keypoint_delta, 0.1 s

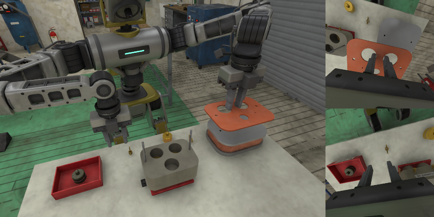R -164 419 400, 0 100 0, 95 0 30, 40. L 203 304 429, 0 100 0, 95 0 30, 22. Base. Camera 521, -2 59 81, 100 3 0

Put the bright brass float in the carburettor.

R547502527502500501502500501 L500500500479500493521500507 B500500500
